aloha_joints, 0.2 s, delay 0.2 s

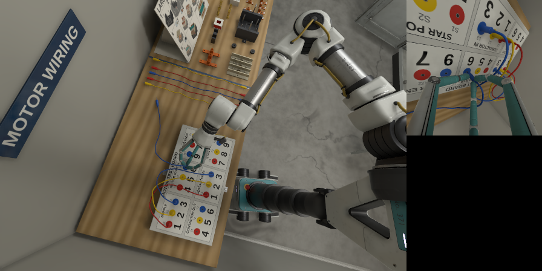R joints 79 65 -103 123 75 -31 -5, 549 -124 83, 31 60 -74, 31 67 67, 11, tips 0 -20 200, 8 2 197, -7 2 197. Torso joints 428. Base. Camera 565 -60 847, -10 -25 -96, -99 -7 12
[1.385, 1.140, -1.802, 2.146, 1.301, -0.544, -0.090, 0.06, 0.000, -0.020, 0.200, 0.008, 0.002, 0.197, -0.007, 0.002, 0.197, 0.428, 0.000, 0.000, 0.000]

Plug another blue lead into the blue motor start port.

[1.382, 1.115, -1.810, 2.135, 1.271, -0.596, -0.033, 0.06, 0.000, -0.020, 0.200, -0.007, -0.001, 0.192, 0.008, -0.001, 0.191, 0.428, 0.000, 0.000, 0.000]
